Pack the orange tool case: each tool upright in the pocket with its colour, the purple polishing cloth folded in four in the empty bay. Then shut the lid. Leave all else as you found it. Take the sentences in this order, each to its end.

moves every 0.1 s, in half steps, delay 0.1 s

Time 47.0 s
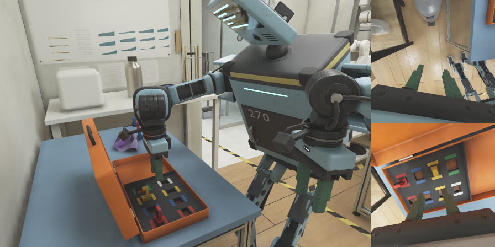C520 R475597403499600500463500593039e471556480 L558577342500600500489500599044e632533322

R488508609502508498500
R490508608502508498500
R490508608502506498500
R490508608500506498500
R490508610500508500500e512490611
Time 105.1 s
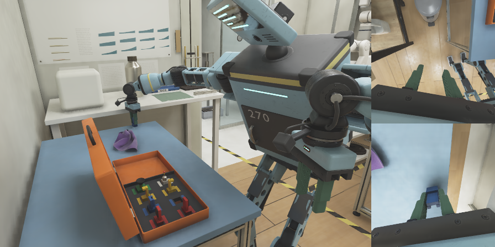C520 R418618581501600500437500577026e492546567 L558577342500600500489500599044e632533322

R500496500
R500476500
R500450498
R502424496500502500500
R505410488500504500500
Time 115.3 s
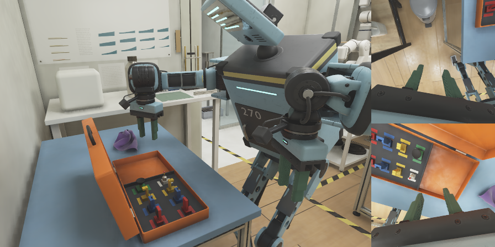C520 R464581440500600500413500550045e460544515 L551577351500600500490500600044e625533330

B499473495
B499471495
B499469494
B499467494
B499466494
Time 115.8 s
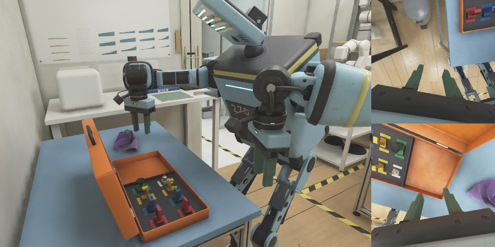C520 R455581455500600500414500551045e452544530 L541577364500600500492500600044e614533342

B499465494
B498463493
B498462493
B498461493
B498461493
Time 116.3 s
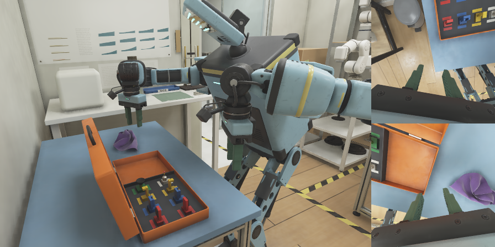C520 R444581475500600500416500553045e443544550 L527577382500600500495500600044e600533358

B499460493
B499460493
B498460493
B498460493
B498461493
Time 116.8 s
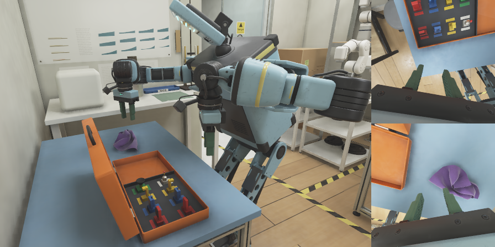C520 R432581497500600500417500556045e434544572 L513577402500600500498500600044e585533376

B499462493
B499462493
B498463494
B498464494
B499465494
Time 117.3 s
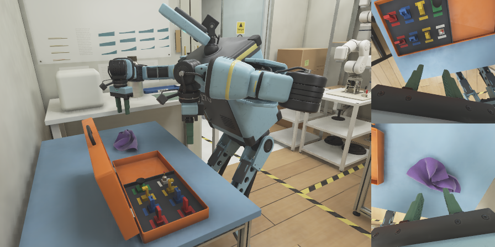C520 R421581518500600500418500558045e425544594 L500577422500600500500500600044e571533394

B499466494
B499468494
B499471494
B499473495
B498474496
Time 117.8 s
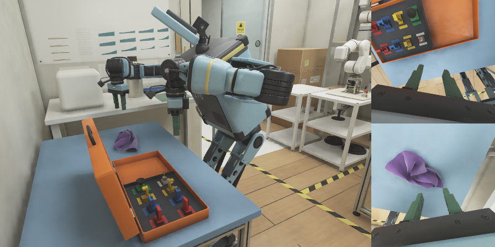C520 R413581538500600500420500560045e418544613 L489577439500600500502500600044e560533409

B499476496
B499479496
B499481496
B499484497
B500487498
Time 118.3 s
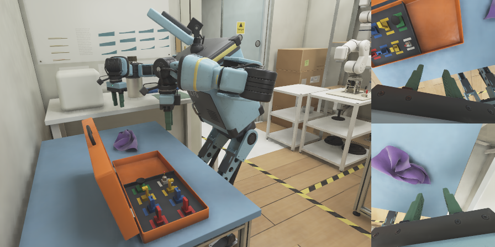C520 R407581551500600500421500561045e414544626 L482577451500600500504500600044e552533420

B500489498
B500492498
B500495499
B500497500
hold
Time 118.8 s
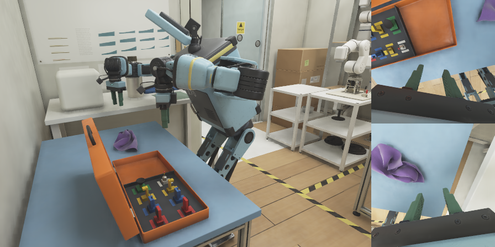C520 R405581556500600500421500561045e412544631 L479577456500600500505500600044e549533425

hold
hold
E512499
E538498
E572496
E601495
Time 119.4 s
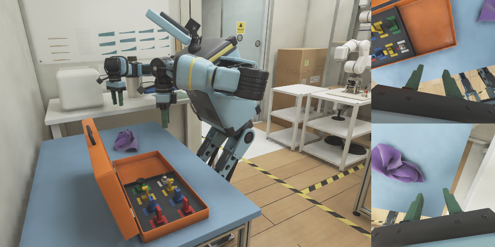C520 R405581557500600500421500561045e411544632 L479577456500600500505500600044e549533425

E614494
E608494
E582496
hold
hold
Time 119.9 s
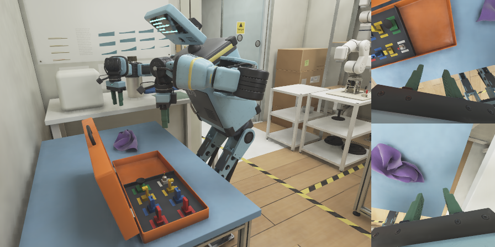C520 R405581556500600500421500561045e411544632 L479577456500600500505500600044e549533425

hold
hold
hold
hold
hold
R502508497 L486510515500498500500
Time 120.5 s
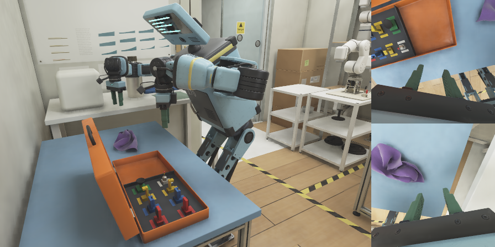C520 R405581557500600500421500561045e411544632 L479577456500600500505500600044e549533425

R506518494500502500500 L469524530500494500500
R508528491500504500500 L450536544500492500500
R509532489500504500500 L438542555500490500500
R513540487500504500500 L433548561500488500500
R516546487500506500500 L431548565500488500500e411508523
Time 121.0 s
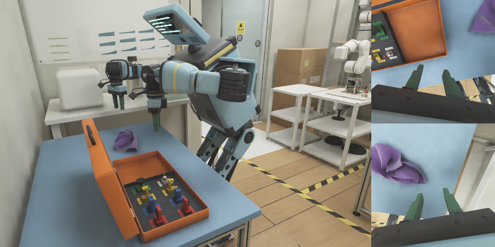C520 R406587554500600500423500563045e411547630 L467585467500600500498500600044e536534427

R517548485500506500500 L432548563500488500500e411508530
R517548485500506500497 L431548562499488502500
R515548484500506500500 L431548562501488503500
R514546485500504500500 L433548561502490501497
R512538486498504499500 L434546560500490500500
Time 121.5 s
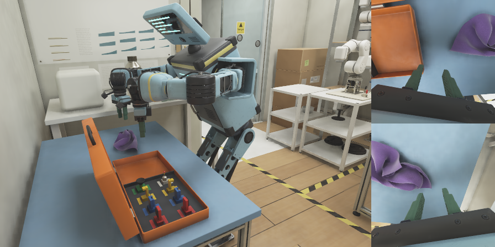C520 R411601550500600500426500568042e412553627 L449598484500600500487500599044e511538435

R509530489500504500500 L437544556499488502500e431518550
R509524494500504500500 L449536548
R506518494 L465524532502494501500
L483512515
R501502498
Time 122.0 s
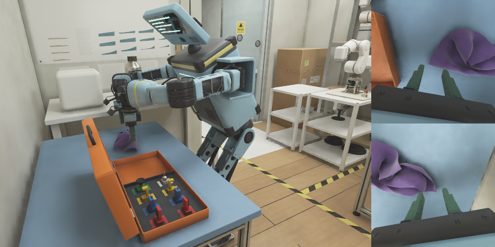C520 R413607548500600500428500570042e412558625 L435608497501600500479500598041e495543447

L500500500499500502500
hold
hold
R498516506500504500477 L500506500
R497534512500508500472 L501516498
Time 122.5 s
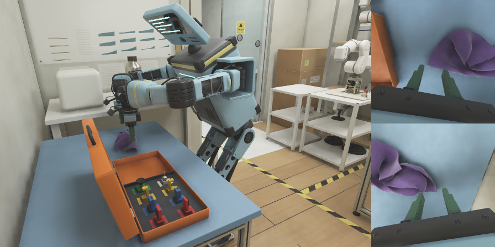C520 R413608548500600500428500570041e412558625 L435608497500600500479500598041e494544448

R498540511500508500500 L503526499500498500500
R497538505e503510507 L502528501
R499536502 L502528501500498500500
R500534500500500500508 L500524500
R504522498 L502522501
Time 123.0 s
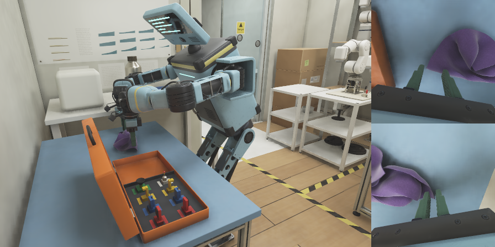C520 R412618550500600500432500573014e413561627 L436615497500600500477500597041e494547448

R506510494500500500516 L502518501
R508502491 L500516500
R508502491500500500510 L500516500
R507502493 L500516500
R507502493 L500514500
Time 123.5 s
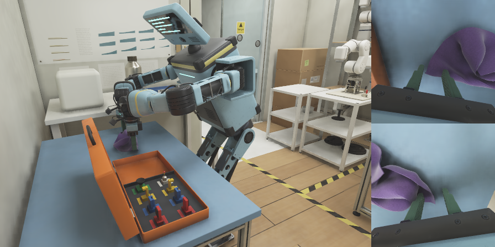C520 R414620548500600500432500573042e414563625 L436620497500600500477500597041e494550448

hold
L500502500
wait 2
L500502500
R500504500 L500504500
R500506500 L500506500
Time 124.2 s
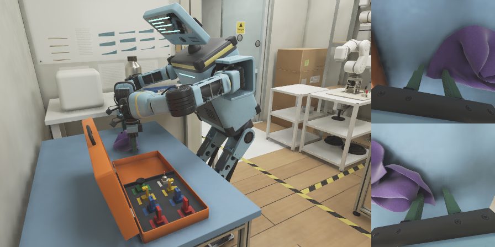C520 R415621547500600500432500573042e414564625 L436621497500600500477500597041e494551449

R500506500 L500506500
R500506500 L500506500
R500506500 L500506500
R500506500 L500506500
R500508500 L500508500
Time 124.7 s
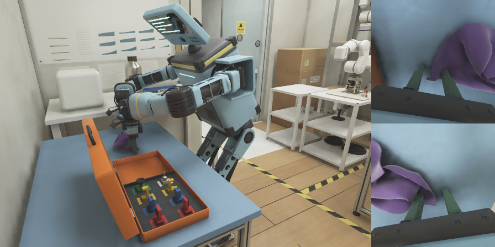C520 R415622547500600500432500573042e414564625 L436623497500600500477500597041e494552449

L500508500
R500506500
hold
hold
R502506497500500500489 L499508502498500499491
R506506494500500500479 L498508506498500499480
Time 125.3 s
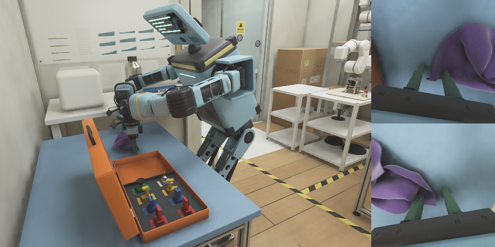C520 R415622547500600500432500573041e414565625 L436623497500600500477500597041e494552449

R506506494 L499508509
R506506494502500501490 L498508506498498499490
R506506494 L499508509
R505506496502500501494 L498508506500500500494
R506506494500500500494 L499508509500500500495
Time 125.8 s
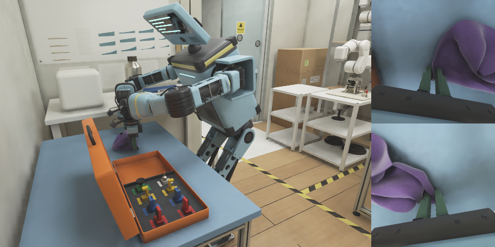C520 R417622545500600500432500573006e414565623 L435623499500600500477500597005e493552450

R505506492 L499508509
hold
hold
hold
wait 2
R496504502502492501500 L502484497
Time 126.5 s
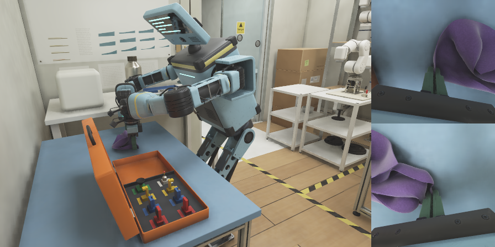C520 R418622544500600499432500573003e414565622 L435623501500600500477500597003e492553451

R491500506502482501500 L504456491
R486496510500472500500 L504424483
R482492512500466500500 L509406479e516446479
R481488514500462500500 L519402472
R481488514500462500500 L534416470
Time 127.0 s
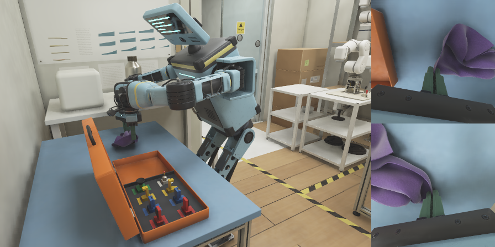C520 R414621546500600500417500556002e414564623 L436606497499600500477500597003e495545448

R484490513502462501500 L558462495
R490490512502462501500 L580512528
R498494513500462500500 L584546548e515518488
R506496513500462500500 L577556551
R514498512500462500500e499490509 L567566551
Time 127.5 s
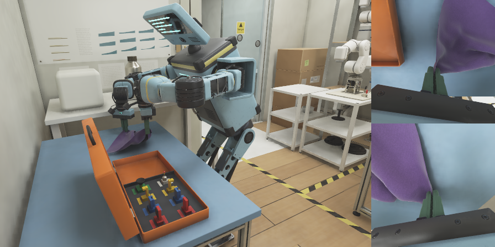C520 R412619550500600500403500523002e413561627 L454604501500600500477500597003e503542441

R519498510500466500500 L556568546
R516500508500472500500 L542556537
R513502506500480500500 L530540527
R508500503500490500500 L515522514
R502500501
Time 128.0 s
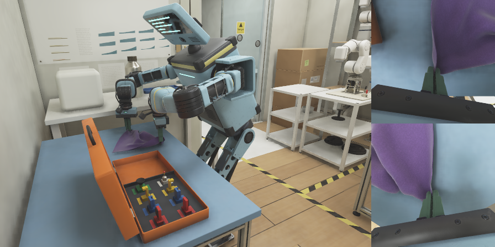C520 R416618552499600500400499497002e413560630 L467618511500600500477500597003e501551443

hold
hold
L500500500500500500513
hold
hold
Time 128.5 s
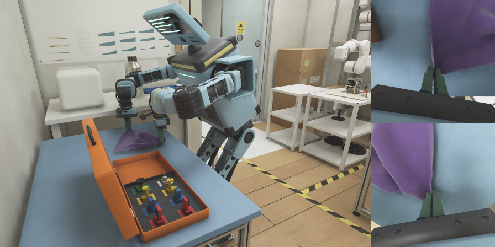C520 R416618552499600500400499497002e413560630 L467619511500600500477500597013e501551443

hold
L500498500500500500514
L500496500
L500490500500500500503
L500470500
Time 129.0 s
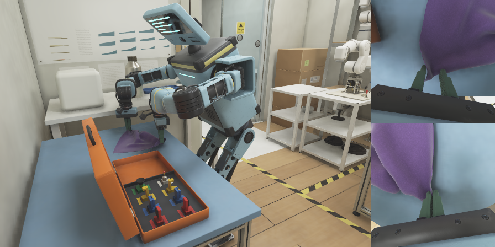C520 R416618552499600500400499497002e413560630 L467618511500600500477500597033e501551443

L498452499500502500504
L489442495500508500500
L478444493500516500500e494460501
L469464492500526500500
L468486491500534500500
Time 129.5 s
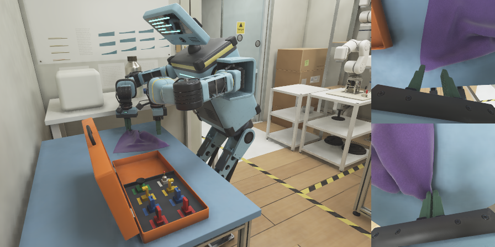C520 R416618552499600500400499497002e413560630 L463605510499600500485500599037e501544442

L464498489498536499500
L463502487498538499500
L460504488500538500500
L458504487500538500503
L458504487500538500500
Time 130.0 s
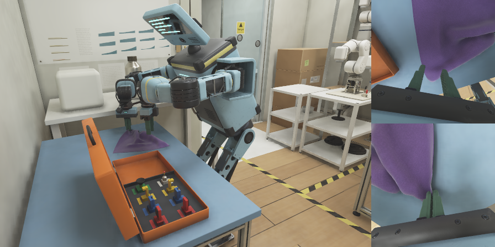C520 R416618552499600500400499497002e413560630 L453605507500600500520500598037e498543444

L458504487500538500500
L460504488500538500500e488496511
L460502488500538500500e487494513
L458502487500538500500e487498513
L458506487500538500500e487502513
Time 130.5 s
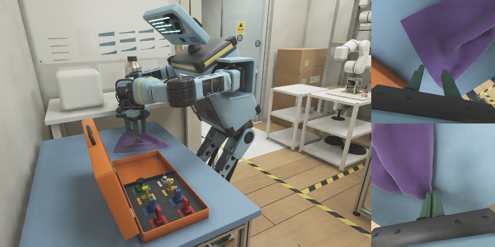C520 R416618552499600500400499497002e413560630 L442606503501600500553500585040e495543447

L460504488500538500500
L460502488499538502503
L459504485501538503500
L458504487502538501500
L460504488500538500500
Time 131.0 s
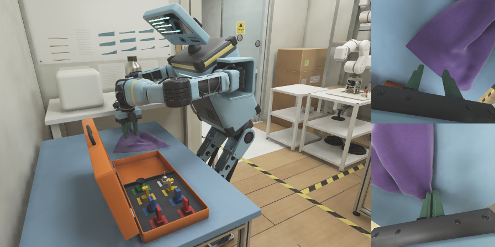C520 R416618552499600500400499497002e413560630 L431607500500600500580500560043e491544451

L460502488500538500500
L458502487499538502500
L458504487499538502500
L461504486500536500500
L464504489500534500500e483496522
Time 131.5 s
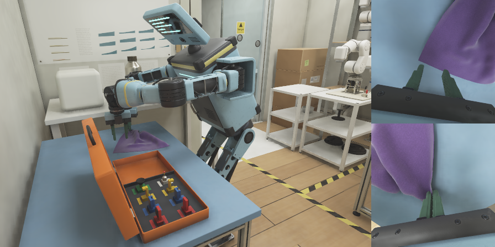C520 R416618552499600500400499497002e413560630 L420608496500600500596500528043e486545457

L471502490499528502500
L477500495499520502500
L489500498500510500500
hold
hold
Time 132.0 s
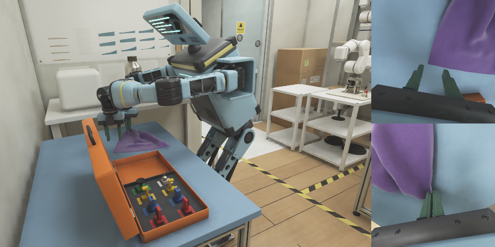C520 R416618552499600500400499497002e413560630 L414608495500600500600500510043e483545461

L503522499
L506544499
L507552497500498500500
L506544499
L503538499
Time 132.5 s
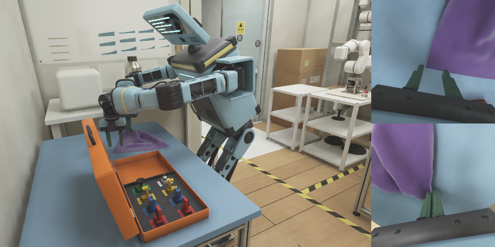C520 R416618552499600500400499497002e413560630 L415617494500600500599500511043e484549461

L500532500
L500520500
L500506500
hold
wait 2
L500504500
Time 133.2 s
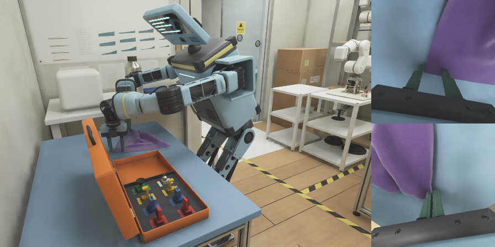C520 R416618552499600500400499497002e413560630 L415622494500600500599500511043e484553462

L500506500
L500508500
L500506500
L500508500
hold
hold
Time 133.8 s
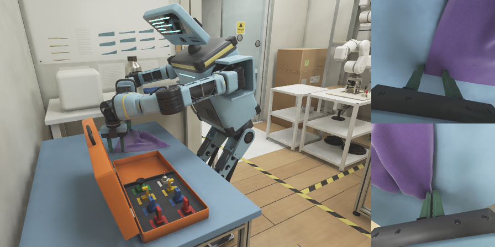C520 R416618552499600500400499497002e413560630 L415623494500600500599500511043e484553462

L504508501500500500490
L509508501499500502479
L510508499
L508508498502500501490
L509508501500500500490
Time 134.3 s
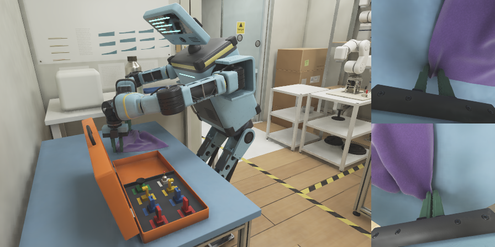C520 R416618553499600500400499497002e413560630 L417623495500600500599500511016e484553461

L511508502500500500492
L512508500500500500494
L510508499
L507508500
hold
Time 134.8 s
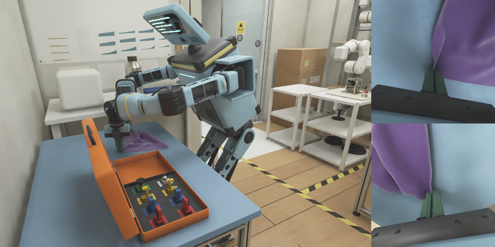C520 R416618553499600500400499497002e413560630 L419623495499600500599501511003e486553459

hold
R498480499 L503488499
R497458498500498500500 L503466499
R492434495500494500500 L499436497500496500500
R485420490501492498500 L497416493500492500500e500454493
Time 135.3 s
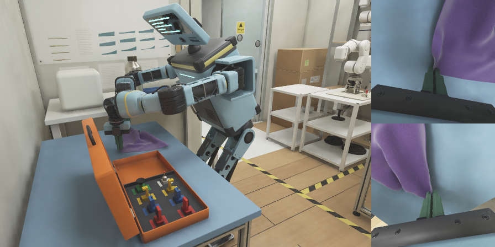C520 R415612552499600500400499495002e413558630 L419618495500600500599500511003e486552458

R475412484503486499500 L494408487500488500500e499448494
R468414479502482501500 L492406483500486500500e501450496
R465414477500480500500 L493408481501484498500e501454498
R462414478500480500500 L492406483501484498500e502454501
R462414477500480500500 L492406483500484500500e499452504
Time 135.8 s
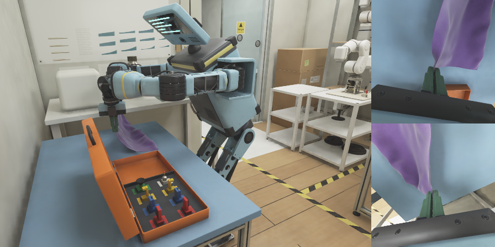C520 R408588547500600500402500480002e411547624 L418593491500600500597500524003e487539456

R462416477501480498500e500448467 L492408483500484500500e500454507
R460414476500480500500e503430466 L495406485500484500500e501452510
R459418475502480501500e507430464 L502408487500484500500e503452509
R460422476500482500500e510430463 L505410489500482500500
R462426478500484500500e513442463 L508416491500484500500e503474507
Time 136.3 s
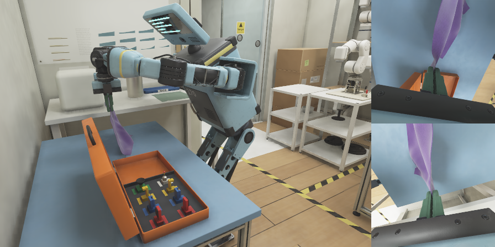C520 R397566541500600501407501462002e411531615 L417568487500600500592500538003e487526458

R469440482499486502500e512460467 L508434496500488500500e506468506
R478462486500490500500e511470476 L507458497499492497500
R489482495 L504478498
hold
hold
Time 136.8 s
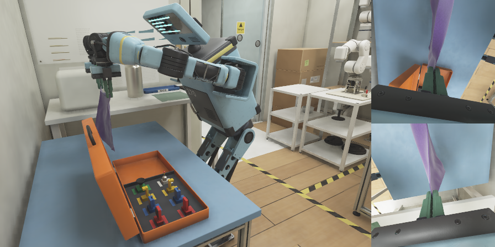C520 R391554537501600500411501454002e414520608 L418555485501600500589499546003e488518460

hold
hold
hold
hold
hold
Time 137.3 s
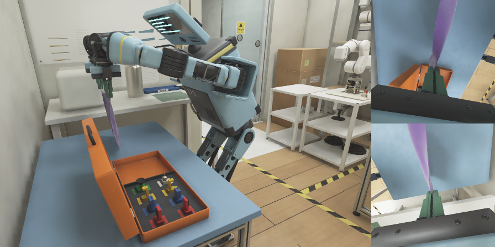C520 R391554537500600500411501454002e414520608 L418555485501600500589499545003e488519460

hold
hold
hold
hold
hold
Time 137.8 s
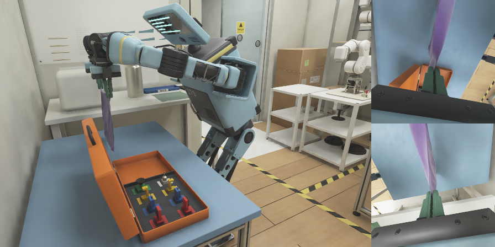C520 R391554537500600500411501454002e414520608 L418555485501600500589499545003e488519460

R513514506 L514512507
R528530516 L531528515
R545546527 L548544522
R557556533 L559552527
R565562536e493526555 L566560531e532526459
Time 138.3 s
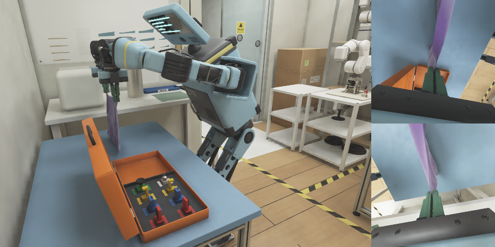C520 R398561542500600501411500454002e413524614 L426562489501600500589500545003e491522454

R567564537500498500500 L566562534e530522462
R568562535 L569562533
R568562535 L569562533500498500500
R568562535 L566560534
R570562536e501524532 L566562534
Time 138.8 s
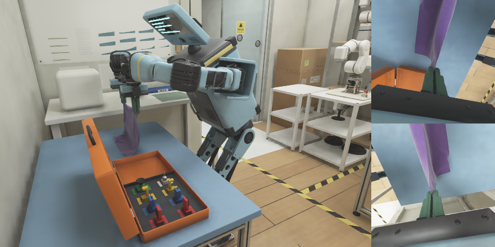C520 R416579551499600500411500454002e411531626 L444579498500600500589500546003e499529445

R566558534 L565560533
R560554532 L561554531
R550546526 L547544524
R534530518 L532530516
R516516508 L518514509
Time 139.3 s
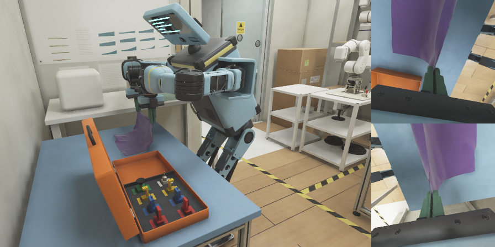C520 R432593559499600500411500454002e412538633 L459593506500600500589500546003e502536442

R505504503
hold
hold
hold
R481506485 L487510484
R463514469 L470518469
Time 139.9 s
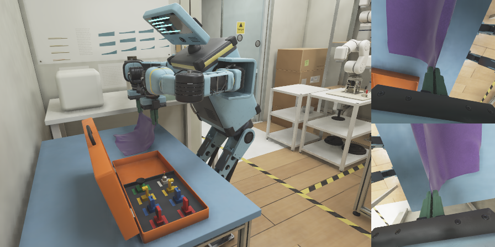C520 R433594560500600501411500454002e412539634 L461594507500600500589500546003e502537442

R444524454500498500500e496508469 L453528455500498500500e502510497
R430530447498496499500e496510462 L439534450500496500500e500512500
R421536448e498516460 L431538452e491518506
R421544453500498500500 L432544458500498500500e486522510
R430552461499498502500 L439550465
